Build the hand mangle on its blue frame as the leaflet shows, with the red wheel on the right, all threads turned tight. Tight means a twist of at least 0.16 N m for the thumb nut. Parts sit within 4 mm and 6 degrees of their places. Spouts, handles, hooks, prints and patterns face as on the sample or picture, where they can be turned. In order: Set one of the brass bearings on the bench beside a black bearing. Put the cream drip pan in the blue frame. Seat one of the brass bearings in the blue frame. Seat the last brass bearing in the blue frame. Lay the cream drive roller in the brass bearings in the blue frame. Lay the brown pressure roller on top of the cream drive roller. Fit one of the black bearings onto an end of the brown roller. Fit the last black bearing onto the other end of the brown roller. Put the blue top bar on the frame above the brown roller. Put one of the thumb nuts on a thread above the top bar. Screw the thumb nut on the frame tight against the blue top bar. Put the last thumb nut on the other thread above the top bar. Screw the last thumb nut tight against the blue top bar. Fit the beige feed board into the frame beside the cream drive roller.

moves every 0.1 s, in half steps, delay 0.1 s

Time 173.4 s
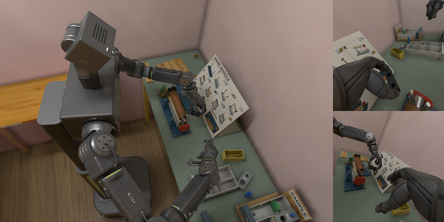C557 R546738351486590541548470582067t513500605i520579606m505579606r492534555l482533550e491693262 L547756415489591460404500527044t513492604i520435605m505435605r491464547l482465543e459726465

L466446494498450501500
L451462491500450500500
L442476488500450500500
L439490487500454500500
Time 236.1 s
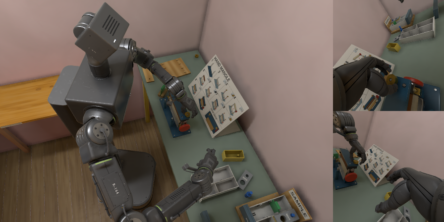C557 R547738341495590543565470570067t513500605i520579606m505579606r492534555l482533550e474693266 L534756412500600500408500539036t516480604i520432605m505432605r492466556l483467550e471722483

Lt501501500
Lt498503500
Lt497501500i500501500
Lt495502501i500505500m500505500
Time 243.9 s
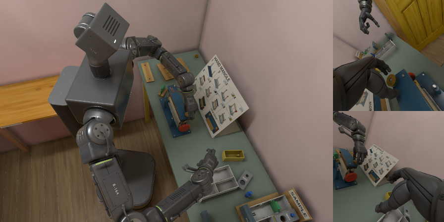C557 R547738341495590543565470570067t513500605i520579606m505579606r492534555l482533550e474692266 L535756412501600500465500594047t513490605i520431605m505431605r492466554l482467549e482708492

hold
L498492501
L498484501
L498474505500496500500
L497468514499492498500
L495464527497486499500
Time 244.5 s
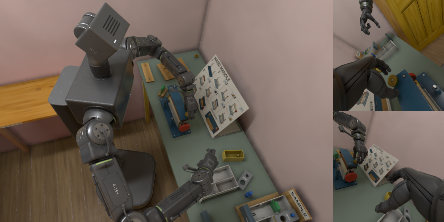C557 R547738341495590543565470570067t513500605i520579606m505579606r492534555l482533550e474692266 L535754412501600500464500593047t513490605i520431605m505431605r492466555l482467550e482707493

L495466543497480497500
L494472562497470497500
L493482578496462495500
L492492591494456496500
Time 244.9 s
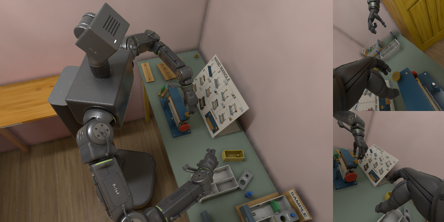C557 R547738341495590543565470570067t513500605i520579606m505579606r492534555l482533550e474692266 L534749416502600499457502590047t513490605i520431605m505431605r492466555l482467550e479701498

L490498598493452494500
L492500602493450494500
L492502602493448494500
L492502602493450494500
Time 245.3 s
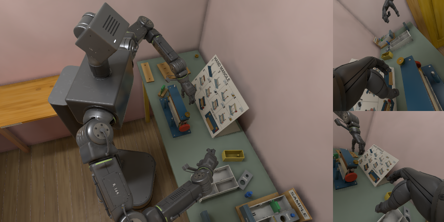C557 R547738341495590543565470570067t513500605i520579606m505579606r492534555l482533550e474693266 L534748431505600496436506577047t513490605i520431605m505431605r492466555l482467550e470686507

L490504598494450496500
L487504595494452496500
L487508595493452498500
L489510600496450500500
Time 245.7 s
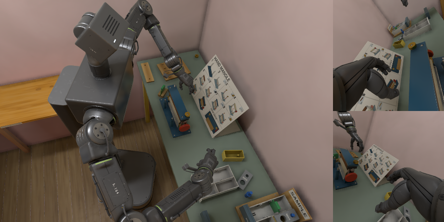C557 R547738341495590543565470570067t513500605i520579606m505579606r492534555l482533550e474693266 L533749449510599496415511552047t513490605i520431605m505431605r492466555l482467550e469665510

L490514604496448500500
L491518606498446501500
L490522604499446503500
L491524606500446504500
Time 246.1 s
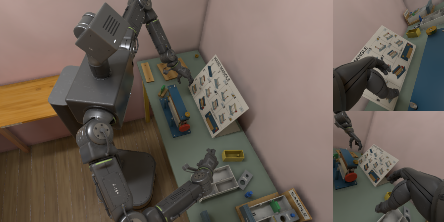C557 R547738341495590543565470570067t513500605i520579606m505579606r492534555l482533550e474693266 L532751465512599496404512527047t513490605i520431605m505431605r492466555l482467550e468657510

L493524605501448504500
L493524605501448504500
L493524605501448504500
L493524605501446502500
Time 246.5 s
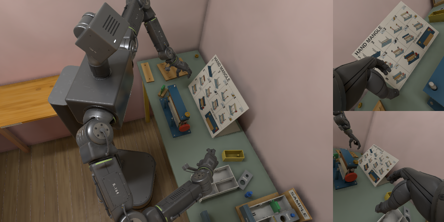C557 R547738341495590543565470570067t513500605i520579606m505579606r492534555l482533550e474693266 L532755482510599499401510498047t513490605i520431605m505431605r492466555l482467550e466655510

L492524604501446502500
L494524603501448504500
L492526604500448504500
L493526605500448504500
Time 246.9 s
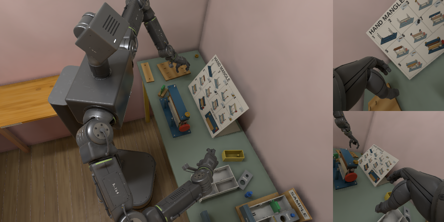C557 R547738341495590543565470570067t513500605i520579606m505579606r492534555l482533550e474693266 L531759499509600501405509469047t513490605i520431605m505431605r492466555l482467550e466657510

L493524605501448504500
L494522603501448504500
L494522596501450504500
L494520586501456502500
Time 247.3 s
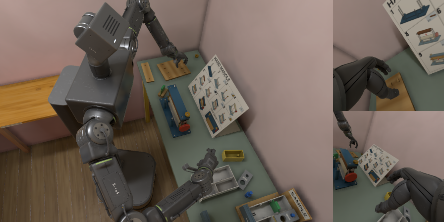C557 R547738341495590543565470570067t513500605i520579606m505579606r492534555l482533550e474693266 L530763516506600503418506444047t513490605i520431605m505431605r492466555l482467550e466660511

L495516570501464502500
L497512553501472502500
L496508536501480502500
L497504520
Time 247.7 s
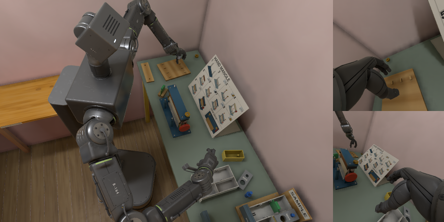C557 R547738341495590543565471570067t513500605i520579606m505579606r492534555l482533550e474693266 L530766528504600503430505428047t513490605i520431605m505431605r492466555l482467550e467664511

L497500510
hold
hold
hold
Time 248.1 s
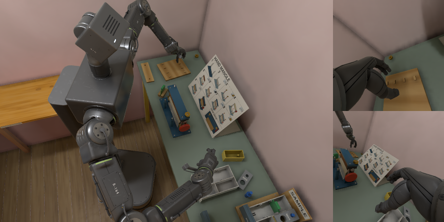C557 R547738341495590543565471570067t513500605i520579606m505579606r492534555l482533550e474693266 L530767532503600504435505424047t513490605i520431605m505431605r492466555l482467550e467665511

B501501500
B506505500
B517514500
B528524500
B537531500
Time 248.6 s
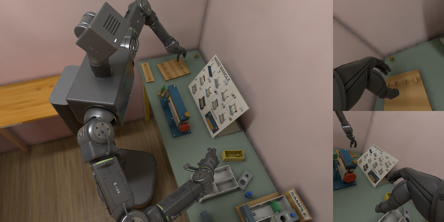C557 R549738342495590543564470570067t513500605i520579606m505579606r492534555l482533550e478693268 L532766533503600504435506424047t513490605i520431605m505431605r492466555l482467550e471666513

B542535500
B542536500
B537532500
B530525500
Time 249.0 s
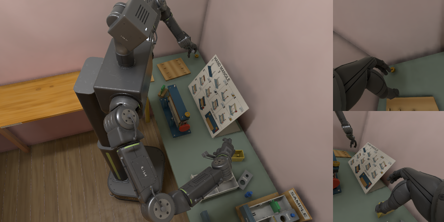C557 R570739356495590542565471570067t513500605i520579606m505579606r492534555l482533550e497693281 L553768547503600504435505424047t513490605i520431605m505431605r492466555l482467550e490666525

B520516500
hold
hold
hold
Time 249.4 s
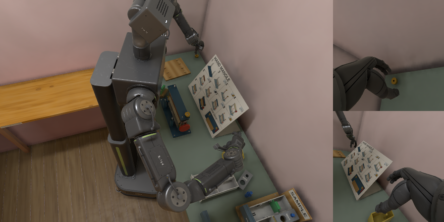C557 R580738363495590542565471570067t513500605i520579606m505579606r492534555l482533550e506692287 L563768554503600504435505424047t513490605i520431605m505431605r492466555l482467550e500665532

hold
hold
hold
hold
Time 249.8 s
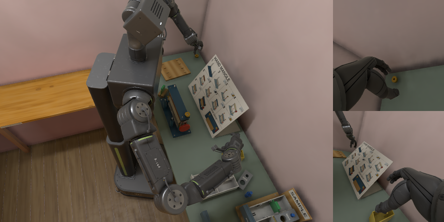C557 R579738362495590543565470570067t513500605i520579606m505579606r492534555l482533550e506693287 L562767553503600504435505424047t513490605i520431605m505431605r492466555l482467550e499666532

hold
hold
hold
hold
